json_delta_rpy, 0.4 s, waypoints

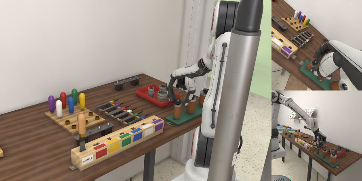R 463 -319 908, 6 2 -100, 99 15 6, 42, tips 22 35 176, 33 98 178, 9 98 178, -14 57 94, -30 56 84. Base. Camera -352 689 1512, 68 -62 -40, -66 -75 4

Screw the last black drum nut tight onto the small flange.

{"arm": {"position": {"x": 0.1, "y": 0.0, "z": 0.1}, "grip": 0.22, "thumb": {"thumb_x": 0.1, "thumb_y": 4.3, "thumb_z": 0.0}, "index": {"index_x": 0.0, "index_y": -7.4, "index_z": 0.0}, "middle": {"middle_x": 0.0, "middle_y": -7.4, "middle_z": 0.0}, "little": {"little_x": 0.4, "little_y": 0.1, "little_z": -0.5}}, "base": {"forward": -0.2, "left": -0.1, "turn_left": 0.0}}
